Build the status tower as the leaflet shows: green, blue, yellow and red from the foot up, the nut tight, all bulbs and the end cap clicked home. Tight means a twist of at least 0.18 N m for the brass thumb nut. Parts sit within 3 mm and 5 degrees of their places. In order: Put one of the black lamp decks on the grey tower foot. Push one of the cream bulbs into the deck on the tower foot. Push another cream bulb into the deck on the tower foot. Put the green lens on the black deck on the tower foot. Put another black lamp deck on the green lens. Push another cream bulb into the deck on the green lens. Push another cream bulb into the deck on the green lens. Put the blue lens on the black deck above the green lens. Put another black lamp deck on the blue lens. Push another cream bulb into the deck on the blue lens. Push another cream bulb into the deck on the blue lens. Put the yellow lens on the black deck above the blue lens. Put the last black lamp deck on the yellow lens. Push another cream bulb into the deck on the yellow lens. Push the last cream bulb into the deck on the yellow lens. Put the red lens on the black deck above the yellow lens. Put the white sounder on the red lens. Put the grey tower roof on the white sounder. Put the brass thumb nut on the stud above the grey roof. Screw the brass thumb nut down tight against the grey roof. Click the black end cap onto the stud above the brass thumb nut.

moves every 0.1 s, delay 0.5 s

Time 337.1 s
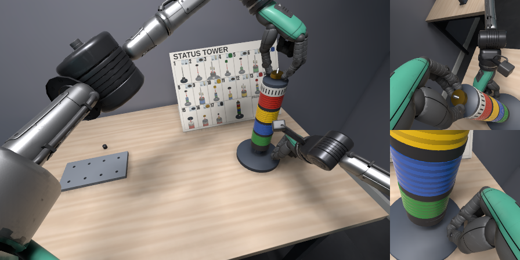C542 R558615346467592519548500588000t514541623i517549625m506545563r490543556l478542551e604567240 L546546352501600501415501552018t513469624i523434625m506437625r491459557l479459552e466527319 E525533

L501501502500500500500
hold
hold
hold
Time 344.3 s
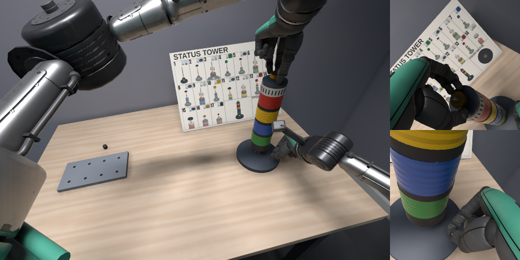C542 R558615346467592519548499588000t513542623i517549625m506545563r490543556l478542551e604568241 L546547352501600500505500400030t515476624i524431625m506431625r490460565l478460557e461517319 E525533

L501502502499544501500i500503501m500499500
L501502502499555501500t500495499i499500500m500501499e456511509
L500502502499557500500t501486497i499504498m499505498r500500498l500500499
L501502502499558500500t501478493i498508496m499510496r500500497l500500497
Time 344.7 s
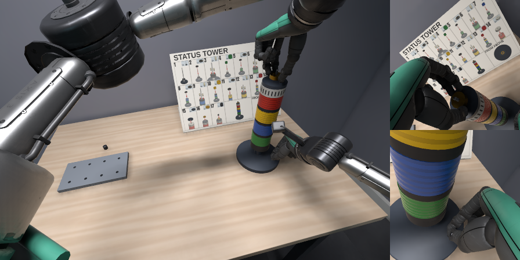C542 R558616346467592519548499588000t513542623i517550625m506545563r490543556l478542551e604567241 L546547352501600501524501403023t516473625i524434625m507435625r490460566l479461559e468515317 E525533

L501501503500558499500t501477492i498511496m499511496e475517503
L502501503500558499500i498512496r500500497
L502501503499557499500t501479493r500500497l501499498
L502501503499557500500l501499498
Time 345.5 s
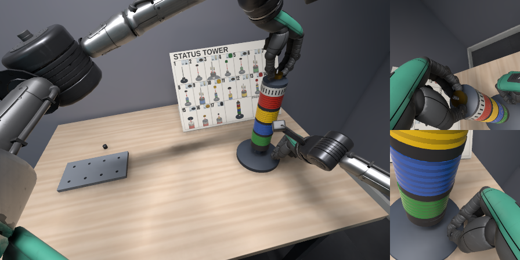C542 R558615346467592519548499588000t513542623i517550625m506545563r490543556l478542551e604567241 L546547352499600501409500459018t516470624i523436625m505438624r490460562l479460556e447524321 E525533

L501501501499516500500t499479493l500499498
Lr499499498
hold
hold
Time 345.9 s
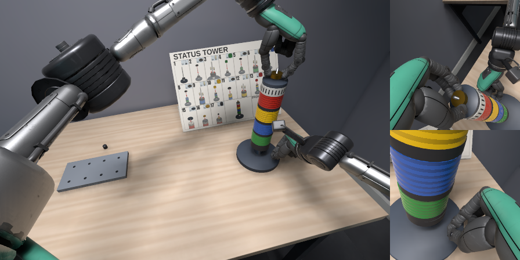C542 R558615346467592519548499588000t513542623i517550625m506545563r490543556l478542551e604567241 L546547352500600500407500536018t516470624i523435625m505438624r490460559l479459554e458528321 E525533

L502501502500498501500t500489497i500506498m500505498
L501501503500497501500t501500500i500499500m500501500r501500501
L501502503500496500500t500501500m500499500
L501502503500493500500t500501500i499498500m500498500e489501502
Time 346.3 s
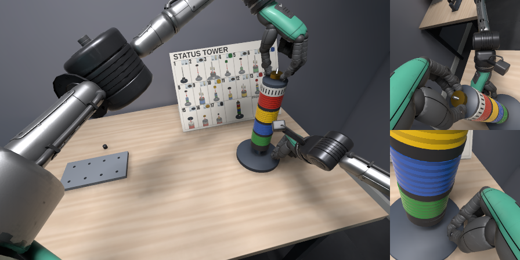C542 R558615346467592519548499588000t513542623i517550625m506545563r490543556l478542551e604567241 L546547352501600500417501556018t515470624i523436625m505438624r490459557l478458552e468526319 E525533

L501502503500476500500t500501500i500498500m500498500
L501501503500457500500t500502500i500497500m500497500
L500502502499445499500t500503500e451501505
L501501501500443498500i500499500
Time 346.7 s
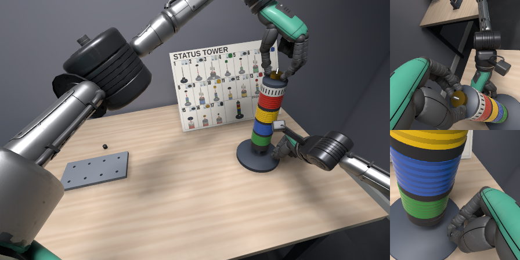C542 R558615346467592519548499588000t513542623i517550625m506545563r490543556l478542551e604567241 L546546352500600500416500554021t515472624i523435625m505437625r490458557l478458551e468526319 E525533

L502501501500443498500m500498500r499501502l500501501
L502500501500443499500m501497500l500502505
L502500502499442499500i501499500r500501506l500501504e503479497
L502500502500442499500l500501502
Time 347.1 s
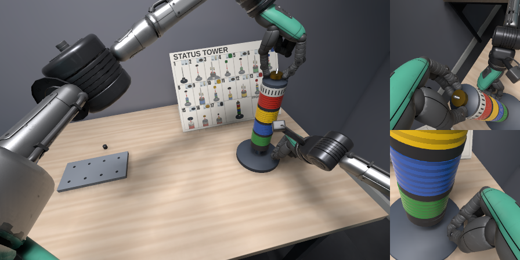C542 R558615346467592519548499588000t513542623i517550625m506545563r490543556l478542551e604567241 L546547352499600501401499516026t515474624i523432625m505434625r491458557l478458551e458528321 E525533

L502501502500442500500r500500503l500500502
L502501502500442500500r500500502e540482494
L502501503500442501500r500500502
L502500503500446501500t500497500i500501500m500502500r500500503l501501503
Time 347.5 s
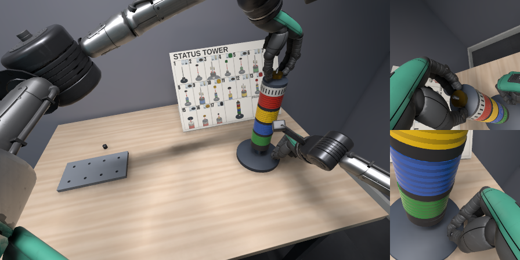C542 R558615346467592519548499588000t513542623i517550625m506545563r490543556l478542551e604567241 L546547352500600500419500441029t515476624i523431625m506431625r490459559l478460554e446524321 E525533

L501501502500465501500t500495500i500504500m500504500
L501502502499487501500
L500502502499500501500t500501500i500504500m500504500
L500502502499507501500t500501500i500504500m500504500
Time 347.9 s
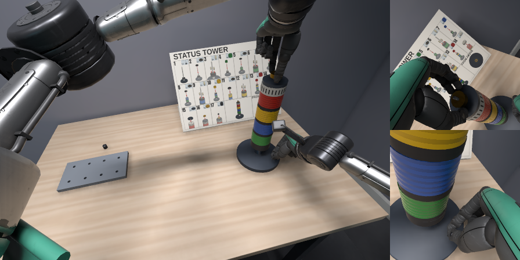C542 R558615346467592519548499588000t513542623i517550625m506545563r490543556l478542551e604567241 L546547352501600500486500401030t515476624i524430625m506430625r490460564l478460557e456516319 E525533

L501502502500525501500m500504501e477499505
L502502502499544500500t500498500i500499500m500499500
L501502502499555500500t501489498i499503499m500503498r500500498l500500499
L501502502499557500500t502480495i498507498m500508496r500500497l500500497
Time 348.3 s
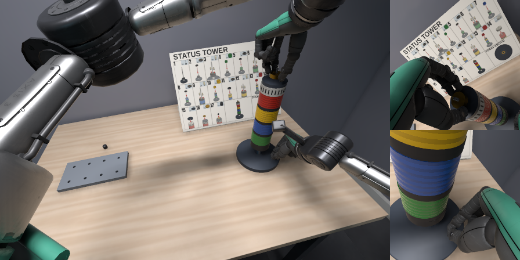C542 R558615346467592519548499588000t513542623i517550625m506545563r490543556l478542551e603567241 L546547352500600500525500403024t515474625i524434625m506434625r490460566l479461559e468514317 E525533

L501502502500558500500t502476492i498510497m499511496l501500497e466518505
L501502503500558500500t501478492r500500497
L501501504500557500500t500477492i499511497m499512496r500500497l501499497
L501502504499557500500
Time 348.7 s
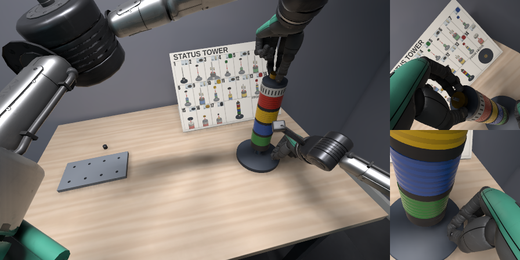C542 R558615346467592519548499588000t513542623i517550625m506545563r490543556l478542551e604567241 L546547352500600500485500401023t515474625i524436625m506435626r490460566l479461559e461515318 E525533

L501502504499557500500r500500497
L501502504499558500500t499479493r500500497l500500498e530508500
L501502504499558500500t498480493i498509497m500510496l500500498e545500497
L501502503499554501500t498481494r500499497e554493492
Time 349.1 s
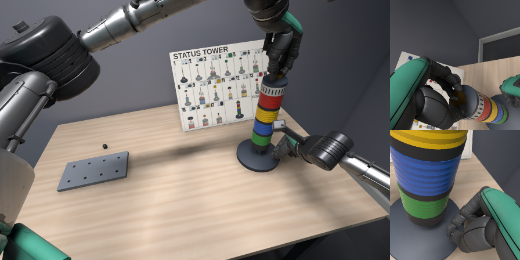C542 R558615346467592519548499588000t513542623i517550625m506545563r490543556l478542551e604567241 L546547351499600501418500442018t517470624i523437625m505437625r490460563l479461556e447521321 E525533

L501502502499536500500t498482494i499509497m500509496l500499499
Lt497483494i499509497l500499499
L501502503499503501500i499508498r499499499
Ll500499499
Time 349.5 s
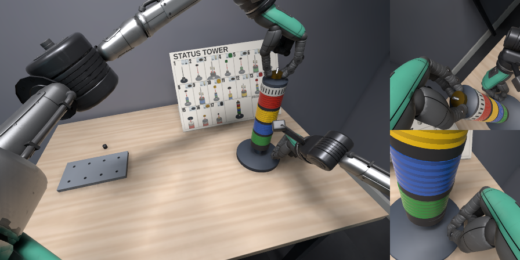C542 R558615346467592519548499588000t513542623i517550625m506545563r490543556l478542551e604567241 L546546352500600501402500518018t517471624i524437625m505437625r491460559l479460553e453527321 E525533

Lr499499499
hold
Lt499491498i499504499m500505499
L501502503500498500500t500499500i500499500m500500501
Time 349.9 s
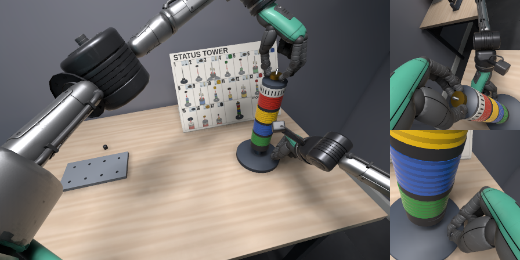C542 R558615346467592519548499588000t513542623i517550625m506545563r490543556l478542551e603567241 L546547352501600501417501556019t516471624i524437625m506437625r491459557l479459552e467526319 E525533

L501502503500496500500t500501500m500499500
L501503502499496501500t500501500i500498500m500498500
L501503502499485501500t500502500i500498500m500498499
L502502502499465500500t500502500i500497500m500497500
L500501502500449499500t500504500i500497500m500497500e451502507
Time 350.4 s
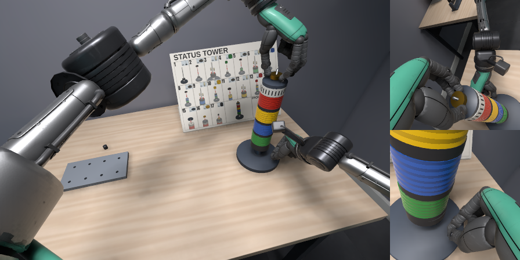C542 R558615346467592519548499588000t513542623i517550625m506545563r490543556l478542551e604567241 L546547352501600500417500556019t516472624i523437625m506437625r490458556l478458551e468526319 E525533

L500501502500444499500t500502500
L501501501499443499500i500498500m500498500r501502503l500500503
L503501501499443499500t499500500r500502506l500501504
L502500501500443499500r500501505l501502506e496479497
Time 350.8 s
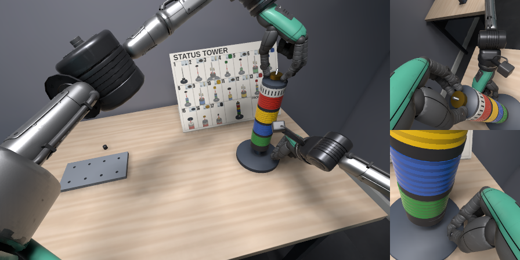C542 R558615346467592519548499588000t513542623i517550625m506545563r490543556l478542551e603567241 L546547352500600501410500543024t516474624i524434625m506434625r490458556l478458551e464527320 E525533

L502500502500443499500i500499500r500500503
L502500502500442499500m501500500r500500502l500500503
L502501502500442500500r500500502l500500502e536481495
L502501503500442501500r500500502l500500502
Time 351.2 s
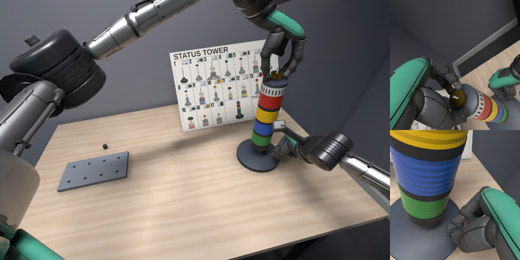C542 R558615346467592519548499588000t513542623i517550625m506545563r490543556l478542551e604567241 L546547351500600500405500467030t516476624i524431625m506431626r490459558l478459552e448526321 E525533

L501501503500442501500r500500502e549485489
L501502502500454501500t500495500i500505500m500506500r500500503l500501501
Lr500500502
L501502502499495501500t500495500i500505500m500506500
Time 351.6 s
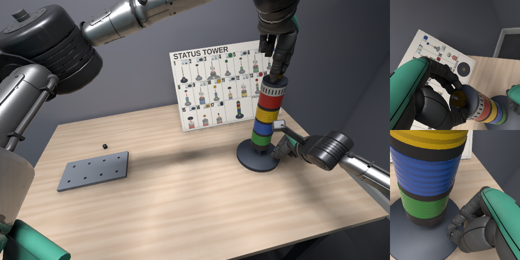C542 R558615346467592519548499588000t513542623i517550625m506545563r490543556l478542551e604567241 L546547351501600500457500410031t515476624i524430625m506430626r490460563l478460557e450518320 E525533

L500501502499503501500t500498500i500505500m500501500
L501501502499515501500t501491498i499503499m499505498r500500499l501500499
L501502502499535501500t501482494i499507497m499509496r500500497l501499497
L500502502499551500500t501477492i498510496m499512495e455510510
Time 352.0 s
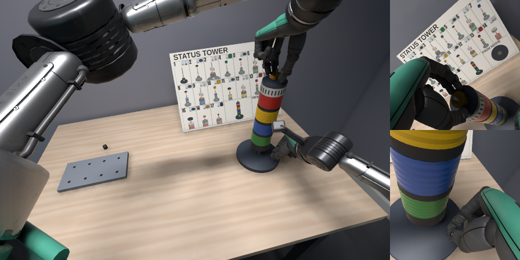C542 R558615346467592519548499588000t513542623i517550625m506545563r490543556l478542551e603567241 L546547352501600501524501403026t515474624i524433625m507433626r490460565l478461559e466513317 E525533

L500502502500557500500m500511495r500500497
L500501502500557500500t500478492i499511497m500512495r500500497l501500498
L501501502500557500500l500500498e471518504
L501501503499558500500r500500497l500500498
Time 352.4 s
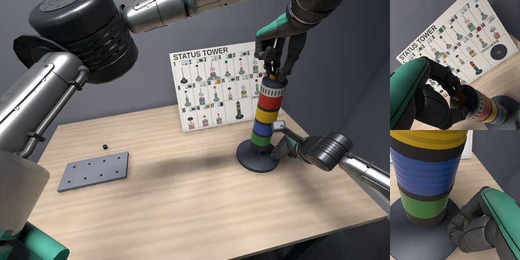C542 R558615346467592519548499588000t513542623i517550625m506545563r490543556l478542551e603567241 L546547352500600500512500401021t516472625i524436625m506436626r490460566l479461559e467513317 E525533

L501502503499558500500r500500497l500500498
L501502503499558500500
L501502503499557500500t500480493i498509497r500499497l500499498
L501502503499557500500t500481494m499511496l500499498e537505500
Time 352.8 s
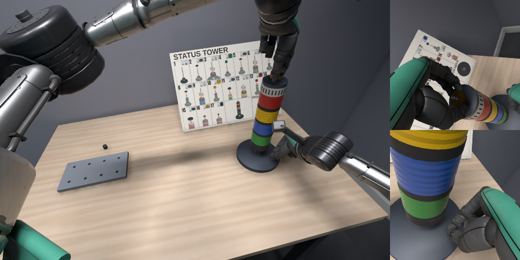C542 R558615346467592519548499588000t513542623i517550625m506545563r490543556l478542551e604567241 L546547351499600501440500420018t516470624i524437625m506436625r490460562l479460556e451518320 E525533

L501502503499558500500
L502502502499547500500r499499499l500499499
L502502501499526500500t499482494l500499499
hold
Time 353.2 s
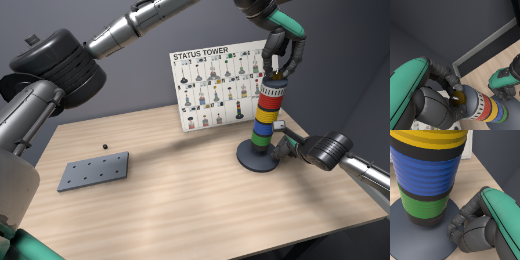C542 R558615346467592519548499588000t513542623i517550625m506545563r490543556l478542551e604567241 L546547351499600501401499488018t516470624i524437625m506436625r490460559l479460553e448525321 E525533

Lt499481494i499507498m500509496r500498499
Lt499484495i499506499m500508497
hold
hold
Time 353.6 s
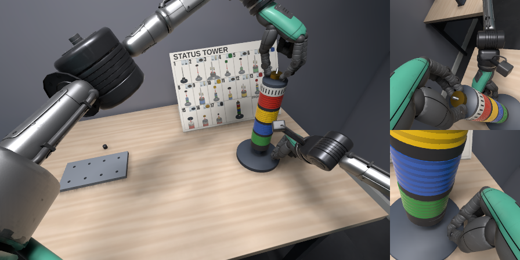C542 R558615346467592519548499588000t513542623i517550625m506545563r490543556l478542551e603567241 L546547352501600501416500554018t516471624i524437625m506437625r490459557l478459551e464526320 E525533

L501502502499498501500t500492498i499503499m500504498
L501502503500497501500t500499500i500500499m500501500
L501502503500496500500t500501500i500499500m500499500
L501502503500493500500t500501500i500498500m500498500
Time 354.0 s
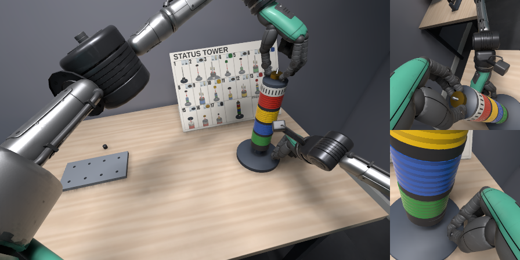C542 R558615346467592519548499588000t513542623i517550625m506545563r490543556l478542551e604567241 L546547351501600500417500556019t515471624i524437625m506437625r490457556l478458551e467525319 E525533

L501502503499476500500t500502500i500498500m500498500
L501502503500457500500t500502500i500497500m500497500e455503506
L500501502500445499500t501504500i500496500m500497500
L500501501500443498500t500502500
L502501501500443498500e474485498
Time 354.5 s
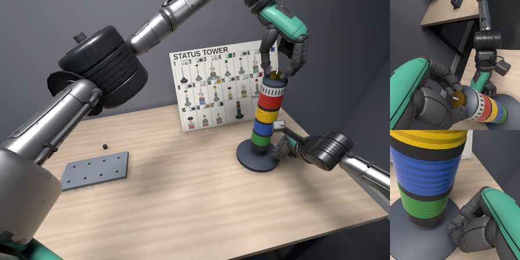C542 R558615346467592519548499588000t513542623i517550625m506545563r490543556l478542551e604567241 L546547351500600501415500553021t515473624i524436625m506436626r490457556l478458551e466526320 E525533

L503501501500443499500m500499500r500502504l500502504
L502500502499443499500l500501503
L502500502499442500500i500499500r500502507l501502506
L502501502500442500500r500500504l501500503e530478495
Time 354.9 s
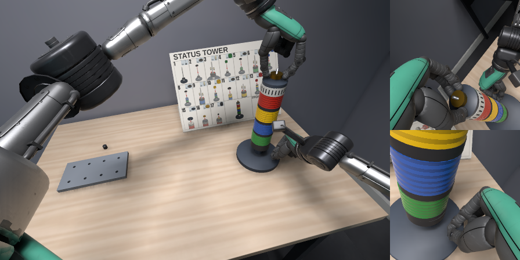C542 R558615346467592519548499588000t513542623i517550625m506545563r490543556l478542551e604567241 L546547352499600501400499506027t515475624i524433625m506432626r490457556l478458551e452527321 E525533

L502501502500442500500r500500502l500500503
L501500503500442500500r500500502l500500502
L501501502500446501500t500497500i500502500m501503500r500501504l500501503
L501501502500465502500t500495500i500504500m501505500l501501502e534494491
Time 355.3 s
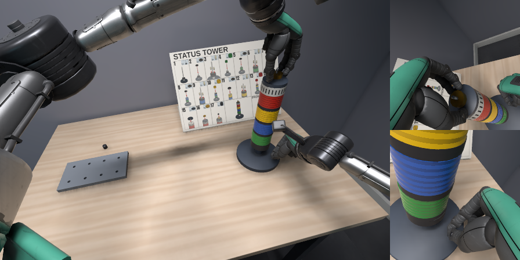C542 R558615346467592519548499588000t513542623i517550625m506545563r490543556l478542551e604567241 L546547351500600500425500434030t515476624i524431625m506431626r490459559l478460553e446520320 E525533

L501501501500487501500t500495500m500505500
L500501502499500501500t500495500i500504500m500506500
L500502502499507501500t500501500i500504501m500501500
L501502502499524501500i500504500
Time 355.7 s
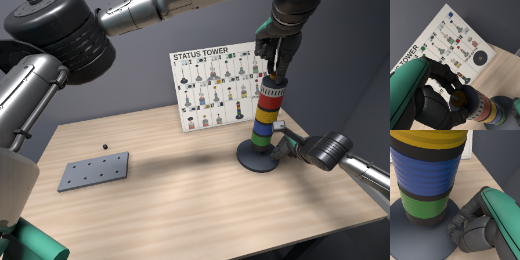C542 R558615346467592519548499588000t513542623i517550625m506545563r490543556l478542551e604567241 L546547352502600500495500400031t515476624i524430625m506431626r490459563l478460557e460514318 E525533

L501502502499544501500t500493498i499501499m500504498r500500499e461507509
L501502502499555500500t501484496i499505498m499509497r500500497l500500498
L501501501500558500500t502477492i498510496m499512495e457515507
L501501501500558500500t502477492i499512496m499512495r500500497l501500497
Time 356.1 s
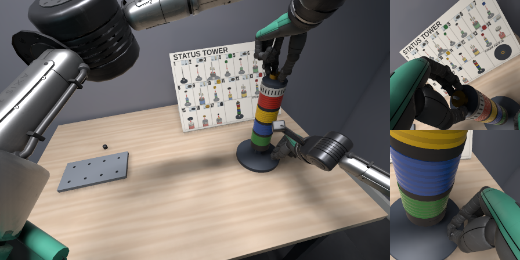C542 R558615346467592519548499588000t513542623i517550625m506545563r490543556l478542551e604567241 L546547351501600501524501403023t515473625i524434625m506435626r490460566l479461559e468512316 E525533

L502501502500558500500i498513496r500500497
L502501502499558500500t501479493r500500497l501499497e489519503
L502501502499557500500r500500497
L502501502499557500500t501479493i499512496r500500497l500500498
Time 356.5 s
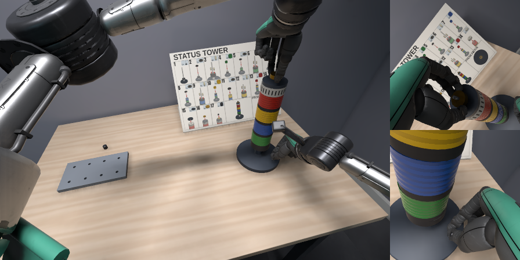C542 R558615346467592519548499588000t513542623i517550625m506545563r490543556l478542551e604567241 L546547352499600500475500403020t516471624i524435625m506437625r490460565l479461559e456515319 E525533

L502502502499557500500t501480493r500499497l500500498
L501502502500558500500i499511497m500510496l500500498
L501502501500555500500
L501502500500536500500t501481494i498510497r500499498l500499499
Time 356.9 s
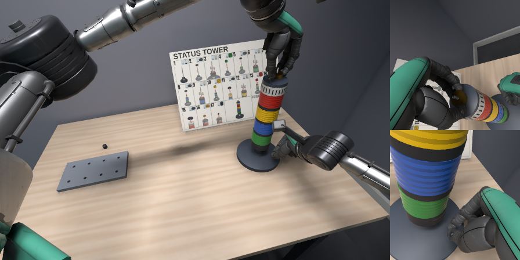C542 R558615346467592519548499588000t513542623i517550625m506545563r490543556l478542551e604567240 L546547351499600501413499450018t516470624i523435625m505438625r490460562l479461556e446522320 E525533

L501502500500515500500m501509496l500499499
Li499509497
L500501502500500501500t502481494r499499499l500499499
Lt503481494
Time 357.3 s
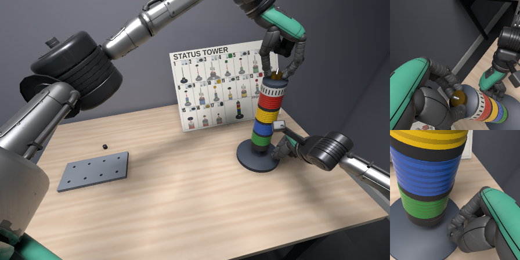C542 R558615346467592519548499588000t513542623i517550625m506545563r490543556l478542551e604567240 L546547352500600500404500527018t515470624i524435625m505438625r490459558l479460553e457527321 E525533

hold
hold
L501501502500500500500
hold
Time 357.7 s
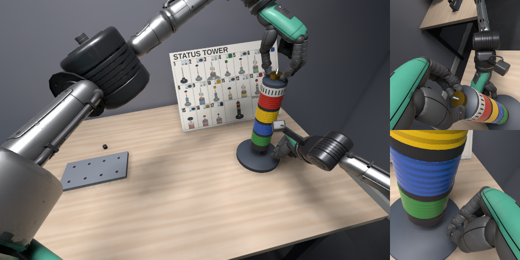C542 R558615346467592519548499588000t513542623i517550625m506545563r490543556l478542551e604567240 L546547351501600500417501556018t513471624i523436625m506438625r490459557l478459552e467526319 E525533

hold
hold
L500501501500498501500t502488497i499504499m499505498r500499500
L500501501501496501500t500498500i500501500m500501500r500499500
L501502502501495501500t500501500i500499500m500499500r500501500
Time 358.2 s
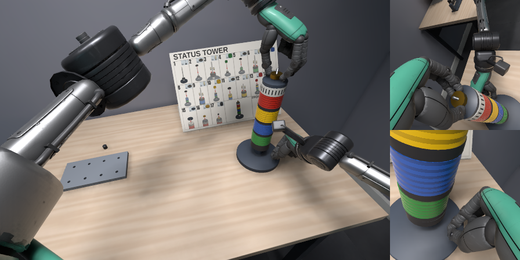C542 R558615346467592519548499588000t513542623i517550625m506545563r490543556l478542551e604567240 L546547352501600500418501557018t513471624i524437625m507438625r490458556l478458551e468525319 E525533

L501502503500492501500t501501500i500498500m501499500r500501500
L501502504500475500500t501501500i500498500m500498500
L501502504500456500500t501502500i500497500m500497500
L500501503500445499500t501503500i500497500m500496500e451500505
L500501502500443499500i500498500
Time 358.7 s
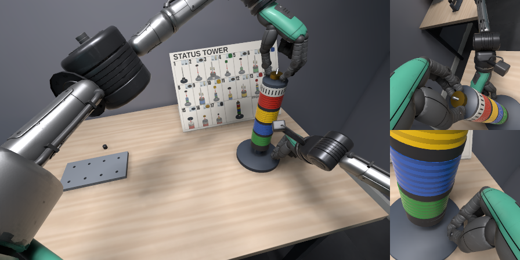C542 R558615346467592519548499588000t513542623i517550625m506545563r490543556l478542551e604567240 L546547351501600500417501555020t513472624i524436625m506437625r490457556l478458551e467526319 E525533

L501500501500442499500m500497500r500501502l500501502
L502501501500443499500t501500500i500499500r500501504l500501503
L502500501500443499500t501500500l501503504e502479497
L502501502500443500500i500499500r500500506l501501505
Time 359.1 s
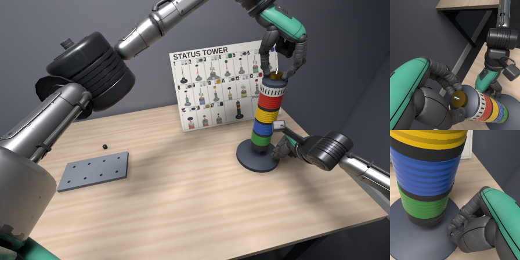C542 R558615346467592519548499588000t513542623i517550625m506545563r490543556l478542551e603567241 L546547352499600500403499526024t513474624i524434625m507435625r490458556l478458551e458528321 E525533

L502501502501442500500r500500505
L502501503501442500500i500499500r500500504l500500503e538483494
L501500503500442501500r500500502
L501500503500446501500t500497500i500502500m500503500r500500502l500500502
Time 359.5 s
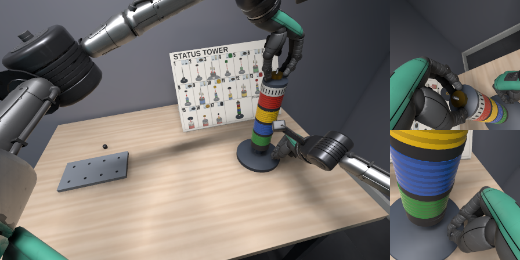C542 R558615346467592519548499588000t513542623i517550625m506545563r490543556l478542551e604567241 L546547352500600500414499449030t514476624i524432625m507431625r490459558l478459553e446523321 E525533

L501501502500465501500t500495500i500504500m500505500
L501502502500487501500t500495500m500505500
L500502502500500501500t501500500i500504500m500505500
L501502502500507501500i500504500m500504500e494496500
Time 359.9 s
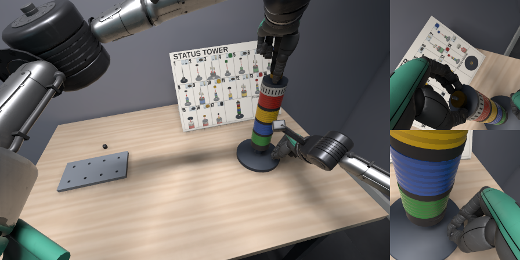C542 R558615346467592519548499588000t513542623i517550625m506545563r490543556l478542551e604567241 L546547352501600500476500403030t515476624i524431625m507430625r490460564l479461558e456516319 E525533

L501502502499525501500
L501502502499544501500t500493499i499500500m500502499
L500503502499555500500t501487497i499503498m499505497r500500497l501500498
L501502502499557500500t501484496i499506498m499506497
